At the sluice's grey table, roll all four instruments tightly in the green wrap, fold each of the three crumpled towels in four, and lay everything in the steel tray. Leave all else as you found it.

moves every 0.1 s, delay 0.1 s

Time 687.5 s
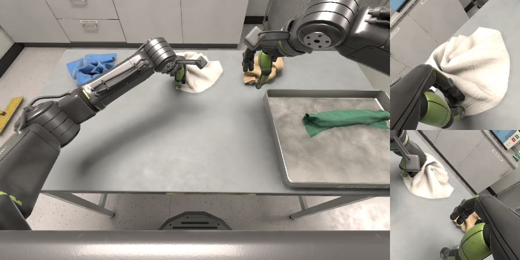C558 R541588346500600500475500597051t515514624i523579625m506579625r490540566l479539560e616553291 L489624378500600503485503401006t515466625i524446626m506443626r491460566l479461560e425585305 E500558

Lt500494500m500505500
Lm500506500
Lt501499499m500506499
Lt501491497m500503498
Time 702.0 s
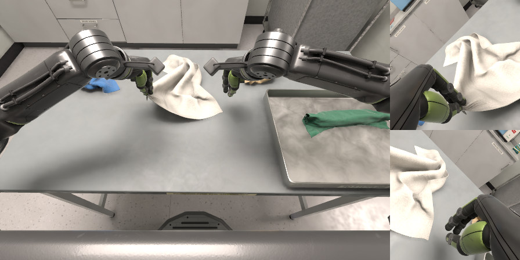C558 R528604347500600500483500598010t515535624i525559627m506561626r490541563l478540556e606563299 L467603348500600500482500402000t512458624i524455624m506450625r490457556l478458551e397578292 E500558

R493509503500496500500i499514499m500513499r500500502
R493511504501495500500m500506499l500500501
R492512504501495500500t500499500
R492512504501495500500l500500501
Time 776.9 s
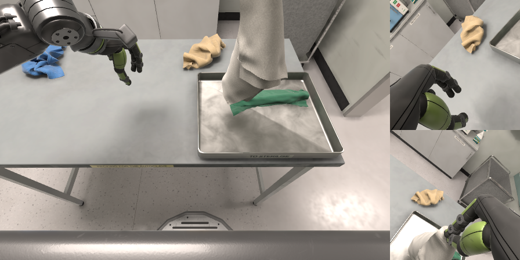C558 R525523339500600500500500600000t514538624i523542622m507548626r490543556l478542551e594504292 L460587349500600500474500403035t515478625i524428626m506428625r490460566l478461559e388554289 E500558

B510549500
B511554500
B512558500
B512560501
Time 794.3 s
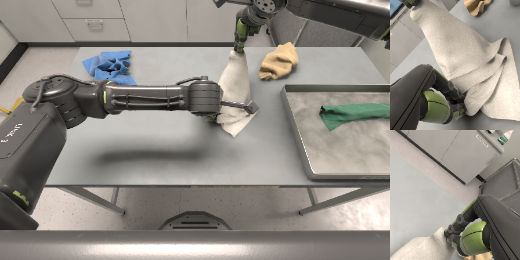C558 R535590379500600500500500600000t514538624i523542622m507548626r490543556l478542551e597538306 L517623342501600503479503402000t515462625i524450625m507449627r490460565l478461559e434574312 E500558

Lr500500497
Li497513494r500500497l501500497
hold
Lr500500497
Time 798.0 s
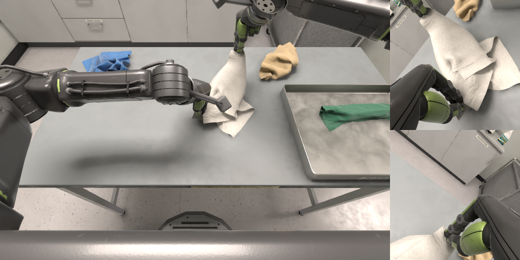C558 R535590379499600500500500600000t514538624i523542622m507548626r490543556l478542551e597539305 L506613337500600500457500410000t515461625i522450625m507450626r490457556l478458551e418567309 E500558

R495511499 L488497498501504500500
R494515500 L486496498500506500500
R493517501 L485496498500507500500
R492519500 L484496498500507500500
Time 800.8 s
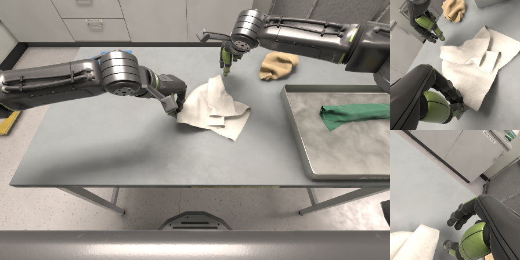C558 R528611380499600500500500600032t515522625i524568626m506570626r490540564l478540556e590548310 L488610336500600500436500423000t515461625i522450625m507450626r490457556l478458551e398562298 E500558

hold
Rm500499500
Rl500500502
hold
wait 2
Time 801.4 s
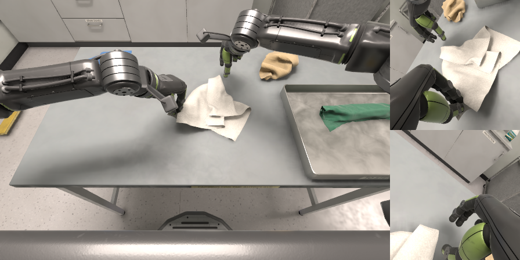C558 R528611380499600500500500600040t515519624i524574625m506574625r490540566l478540560e590548310 L488610336500600500436500423000t515461625i522450625m507450626r490457556l478458551e398562298 E500558

hold
R500497499
R500492499
R500487498
R501484498 L500499499
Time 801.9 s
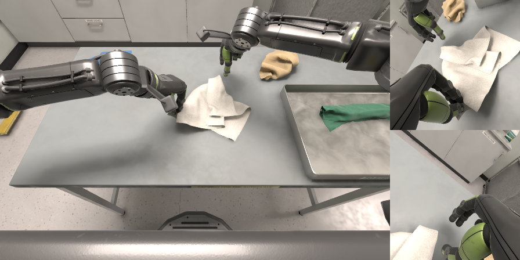C558 R528609380499600500500500600040t515519624i524574625m506574625r490540566l478540560e590548310 L488610336500600500436500423000t515461625i522450625m507450626r490457556l478458551e398562298 E500558

R501485499
R500491500
hold
hold
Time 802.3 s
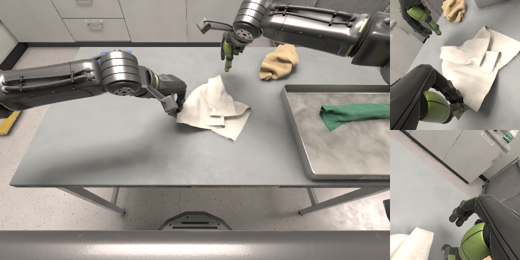C558 R528605380499600500500500600040t515519624i524574625m506574625r490540566l478540560e591545309 L488610336500600500436500423000t515461625i522450625m507450626r490457556l478458551e398562298 E500558

hold
R502498495
R504496491500501500500
R508492485500503500500
R511490479500503500500
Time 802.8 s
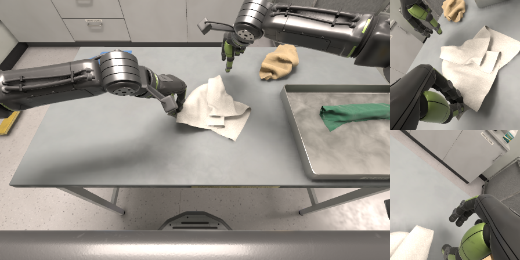C558 R529604378500600500501500600040t515519624i524574625m506574625r490540566l478540560e592545309 L488610336500600500436500423000t515461625i522450625m507450626r490457556l478458551e398562298 E500558

R514489474500503500500e520491488
R515489471500504500500e520490487
R514491469500505500500
R511495469500505499500
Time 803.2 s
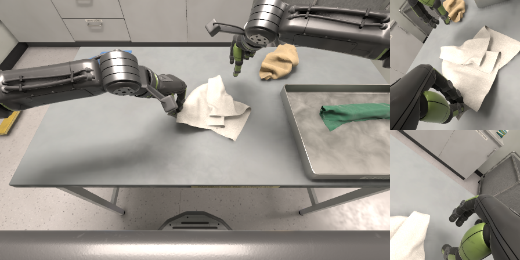C558 R535600368499600500506500600040t515519624i524574625m506574625r490540566l478540560e600541304 L488609336500600500436500423000t515461625i522450625m507450626r490457556l478458551e398562298 E500558

R507500469499506499500
R503504470499506500500
R501507469500506500500
R500508469500506500500e503502498
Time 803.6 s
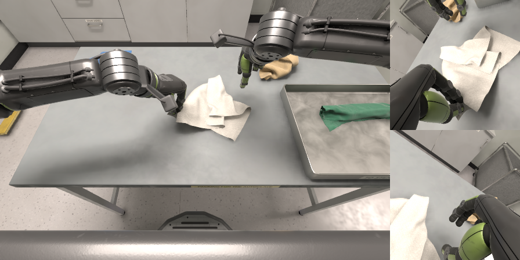C558 R538600355500600500514500599040t515519624i524574625m506574625r490540566l478540560e606541300 L488609336500600500436500423000t515461625i522450625m507450626r490457556l478458551e398562298 E500558

R499509469499506500500e500501500
R500510469499507500500e498502501
R500510469499507500500
R499508470500506500500
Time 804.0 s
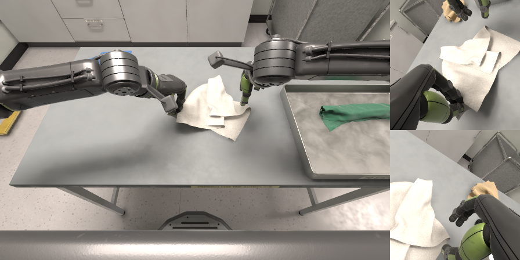C558 R538604341500600500524500597040t515519624i524574625m506574625r490540566l478540560e607542299 L488610336500600500436500423000t515461625i522450625m507450626r490457556l478458551e398562298 E500558

R499508473500505500500
R500507477499505499500
R500505483499504499500
R499502489
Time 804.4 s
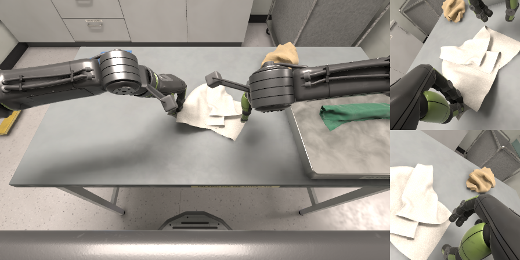C558 R538607330500600500533500595040t515519624i524574625m506574625r490540566l478540560e606545300 L488609336500600500436500423000t515461625i522450625m507450626r490457556l478458551e398562299 E500558

R500500495
hold
hold
R499501499500501500500
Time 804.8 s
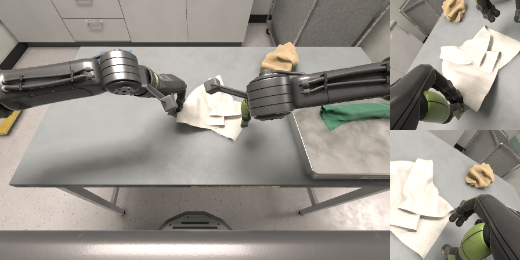C558 R538608327500600500534500594040t515519624i524574625m506574625r490540566l478540560e605546301 L488609336500600500436500423000t515461625i522450625m507450626r490457556l478458551e398562299 E500558

R498504499500503500500
R496508499501504500500
R494511499501506500500
R493513500501507500500
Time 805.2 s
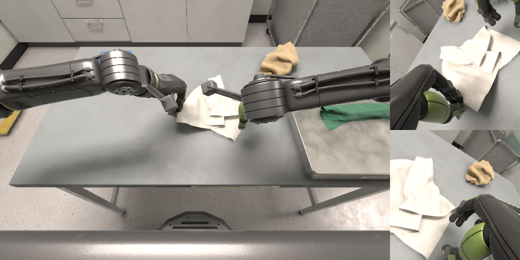C558 R537611327500600501538499592040t515519624i524574625m506574625r490540566l478540560e603547302 L488609336500600500436500423000t515461625i522450625m507450626r490457556l478458551e398562299 E500558

R493515500501508499500e482509511
R494515499501507499500
R496513499501505500500
R498510499501503500500
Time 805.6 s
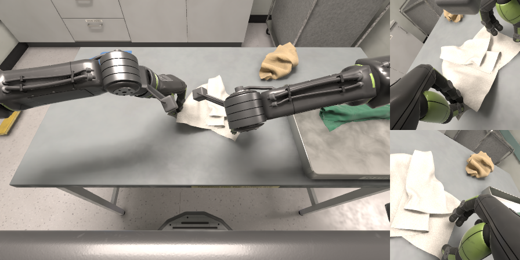C558 R534618328501600502548498588040t515519624i524574625m506574625r490540566l478540560e597552307 L488610336500600500436500423000t515461625i522450625m507450626r490457556l478458551e398562298 E500558

R499508499
R500507499
R500505499
R500503499
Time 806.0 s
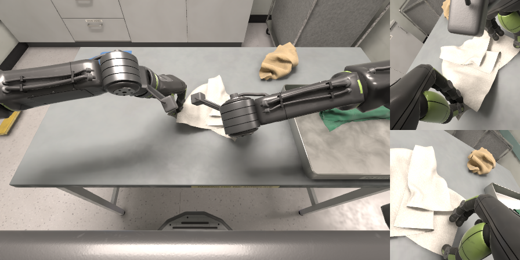C558 R534622328501600503550497587040t515519624i524574625m506574625r490540566l478540560e595555307 L488610336500600500436500423000t515461625i522450625m507450626r490457556l478458551e398562298 E500558

R500502500
R500502500500501500500
R500503499
R500503499500500500500
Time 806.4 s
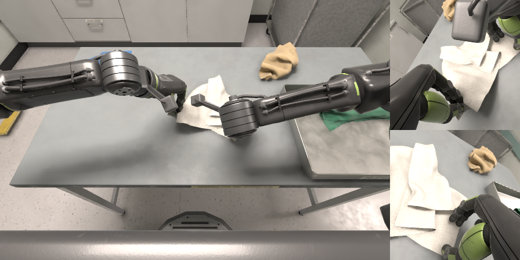C558 R534623328501600502550497586040t515519624i524574625m506574625r490540566l478540560e595556307 L488610336500600500436500423000t515461625i522450625m507450626r490457556l478458551e398562298 E500558

R500502499
R501502499t500500501
hold
hold
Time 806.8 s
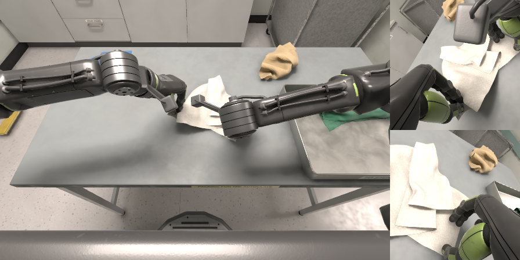C558 R534624328501600502550497586040t515519624i524574625m506574625r490540566l478540560e595557308 L488610336500600500436500423000t515461625i522450625m507450626r490457556l478458551e398562299 E500558

Rt500505500i500495500m500495500
hold
Rm500495500
Rt500505500i500495500m500495500
Rm500495500
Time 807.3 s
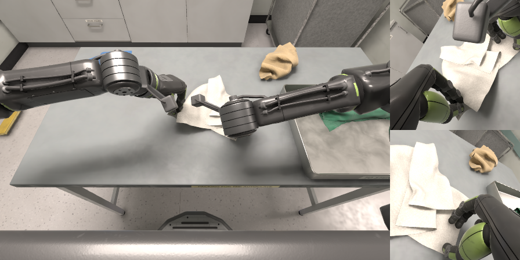C558 R534624328501600502550498587033t514522624i524570625m506569625r490540566l478540560e595557308 L488610336500600500436500423000t515461625i522450625m507450626r490457556l478458551e398562299 E500558

Rt501504500i500495500m500495500
Rt501505500i500495500m500495500
Rt501505500i500495500m500495500
Rt500505500i500495500m500495500
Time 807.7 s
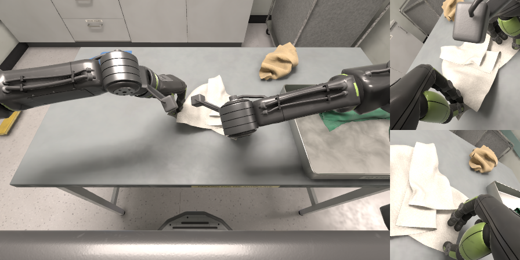C558 R534624328501600502550498587024t515525624i524564625m506563625r490540566l478540560e595557308 L488610336500600500436500423000t515461625i522450625m507450626r490457556l478458551e398562299 E500558

Rt500505500i500495500m500495500
Rt500505500i500495500m500495500
Rt500505500i500495500m500494500
Rt500505500i500495500m500494500
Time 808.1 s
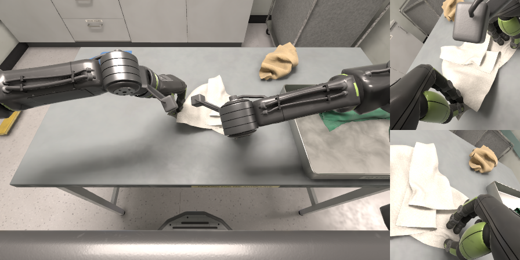C558 R534624328501600502550498587013t515529624i524558625m506557626r490540566l478540560e595557308 L488610336500600500436500423000t515461625i522450625m507450626r490457556l478458551e398562299 E500558

Rt500506500i500495500m500494500
Rt501506500i500494500m500494500
Rt501506500i500494500m500495500
Rt501506500i499494499
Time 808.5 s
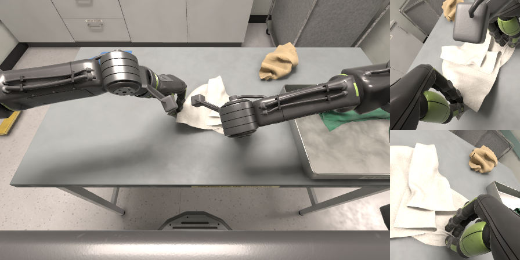C558 R534624328501600502550498586001t514535625i524552626m506550626r490540566l478540560e595557308 L488610336500600500436500423000t515461625i522450625m507450626r490457556l478458551e398562299 E500558

Rt501513496i498494498m499494497r500500499l501500499
Rt503524491i496489496m498488493r500500497l500500497
Rt504532485i495485493m498484490l501500497
Rr500500497
